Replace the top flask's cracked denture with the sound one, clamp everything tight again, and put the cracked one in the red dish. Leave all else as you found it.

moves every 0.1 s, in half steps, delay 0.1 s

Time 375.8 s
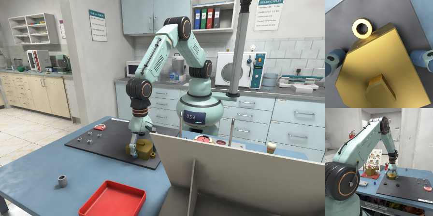C519 R479597402500600500401500489090t500446647i545525646m454526646e519477456

Rt500498500m497502500
R500496500i501501500
R500476500t500501500
R502454500
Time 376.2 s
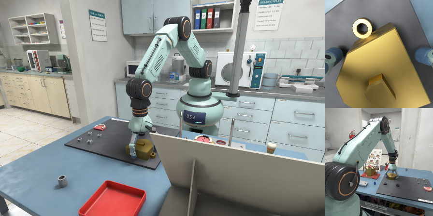C519 R479596402500600500401500489099t500443647i550529647m450529646e519477456

R504442500500498500500
R508436498500492500500t500506500i495497500m505497500
R524430491500482500500t500510500i491495500
R543424482500472500500i496498500m505497500
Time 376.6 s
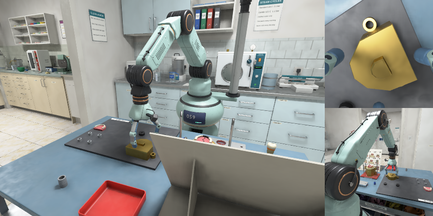C519 R481583402499600500401499484093t500446647i548527647m452528646e522470460

R557420476502466500500t500501500i496498500m505497500
R563420473502464500500t500502500i497498500m505497500
R569420469500464500500t500505499i491495499m508496499
R573424469500464498500t500502500i498499500m502499500
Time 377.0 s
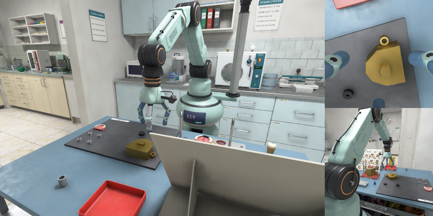C519 R494565396499600500409499459080t500452647i542524647m458524646e531462463

R575430469502464498500
R577434467502466498500
R584440463500464500500
R586450463500464500500
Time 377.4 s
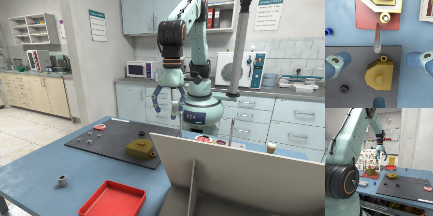C519 R511550389499600500423499436077t500453647i540523647m460523646e540456465

R588468462500466498500
R588486462500466498500
R575520467500468500500
R557548474500472500500
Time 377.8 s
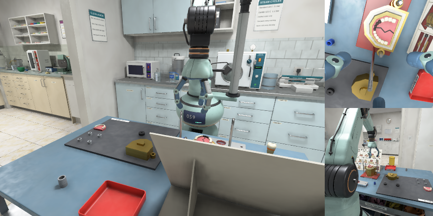C519 R530544381499600500443499418077t500453647i540523647m460523646e548455463

R535564485500474498500
R514562493500478498500
R504540498500486500500
hold
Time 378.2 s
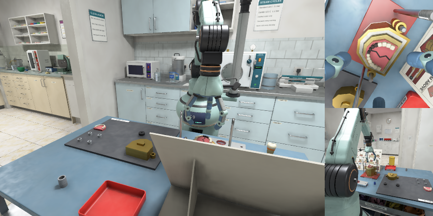C519 R537557378499600501459500409077t500453647i540523647m460523646e550460458

hold
hold
R500520498
R500542498
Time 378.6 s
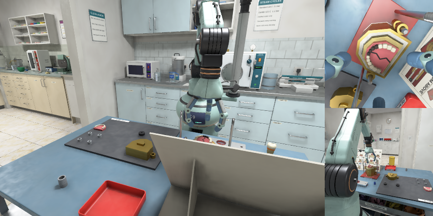C519 R537558378499600500460500409077t500453647i540523647m460523646e551460457

R498552498
R498552500498502498500
R500546500
R500532500500500500500
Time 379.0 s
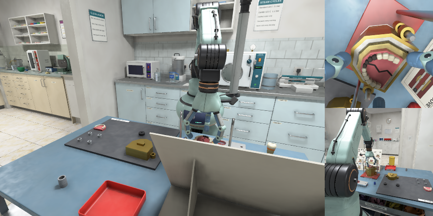C519 R536570378500600500459500409077t500453647i540523647m460523646e550464454

R500516500
hold
hold
Rt500512500i490494500m510494500
hold
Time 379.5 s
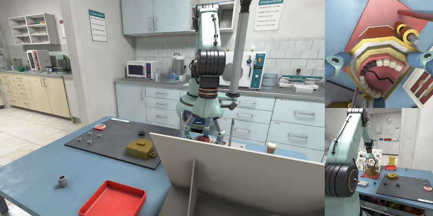C519 R536573378500600500459500409077t500453647i540523647m460523646e549465453

Rt500512500i490494500m510494500
Rt500512500i501501500m499501500
Rt500502499i495498499m505499499
Rt500503498i490495497m510495497
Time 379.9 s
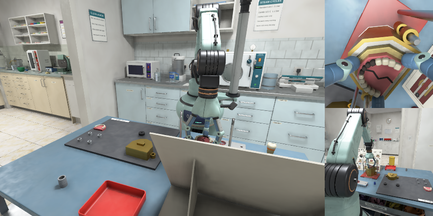C519 R536572378500600500459500409061t500466647i536520647m464520647e549465453

Rt500502498i486493497m514492497
Rt500504498m512494497
Ri488496498m512496498
Rm512497498
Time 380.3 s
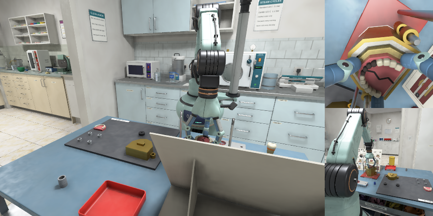C519 R536573378500600500459500409059t500467646i535518647m465518646e549465453

Rt500504499i488497497
hold
Ri487497497
R500494500
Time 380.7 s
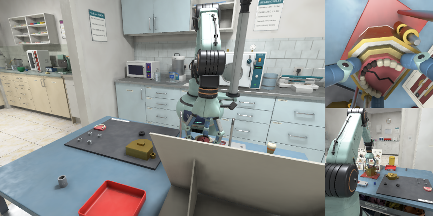C519 R536573378500600500459500409059t500467646i535518646m465518646e549465453

R500480500i488497497m512497497
R496460502498502500500m513497497
R488438504494510498500
R474422507494516496500t500505499i488496497m513497497
